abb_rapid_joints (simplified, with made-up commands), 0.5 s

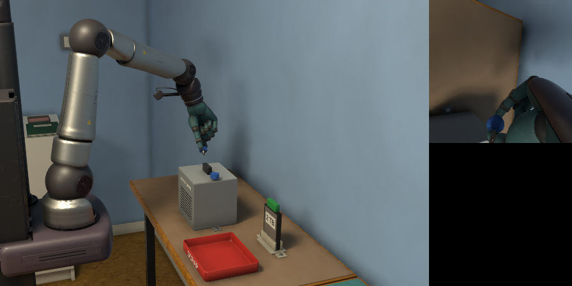R joints -34 15 -5 94 -14 56 -22, 476 178 1020, -3 -56 -83, 61 64 -46, 10, tips 15 30 124, 16 65 125, 7 45 62, -10 43 56, -22 42 51. Torso joints 611. Camera -39 -1246 1493, 35 89 -29, 93 -36 1
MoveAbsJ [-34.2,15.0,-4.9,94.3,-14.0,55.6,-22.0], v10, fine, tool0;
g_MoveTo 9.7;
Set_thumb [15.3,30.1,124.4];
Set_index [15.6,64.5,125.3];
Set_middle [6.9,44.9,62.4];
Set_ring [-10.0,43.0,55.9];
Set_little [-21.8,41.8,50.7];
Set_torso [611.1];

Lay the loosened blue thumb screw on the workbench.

MoveAbsJ [-63.5,36.6,-23.2,99.3,-50.2,54.8,59.1], v300, fine, tool0;
g_MoveTo 0.0;
Set_thumb [16.7,42.1,121.3];
Set_index [17.0,53.7,122.3];
Set_middle [6.9,45.0,62.4];
Set_ring [-10.1,43.2,55.7];
Set_little [-21.1,41.0,51.4];
